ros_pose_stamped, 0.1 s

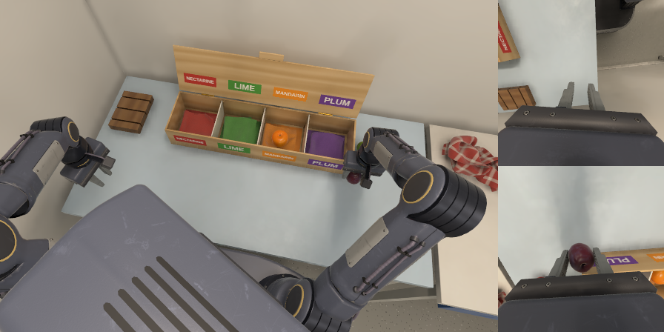R 481 -313 117, 0 0 -100, 0 100 0, 47. L 281 401 242, 0 -1 -100, -98 20 0, 26. Base. Camera 37 -58 1003, 42 8 -90, 19 -98 0
right_pose: {position: {x: 0.4810, y: -0.3134, z: 0.1172}, orientation: {x: 0.001, y: 1.000, z: -0.001, w: 0.000}}
right_gripper: {position: 0.0466}
left_pose: {position: {x: 0.2814, y: 0.4011, z: 0.2423}, orientation: {x: 0.631, y: -0.776, z: 0.003, w: 0.002}}
left_gripper: {position: 0.0259}
base: {forward: 0.0000, left: 0.0000, turn_left: 0.000}

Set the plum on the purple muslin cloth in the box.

right_pose: {position: {x: 0.4886, y: -0.3098, z: 0.1321}, orientation: {x: 0.002, y: 1.000, z: -0.001, w: 0.000}}
right_gripper: {position: 0.0443}
left_pose: {position: {x: 0.2814, y: 0.4009, z: 0.2424}, orientation: {x: 0.631, y: -0.776, z: 0.003, w: 0.002}}
base: {forward: 0.0000, left: 0.0001, turn_left: 0.000}
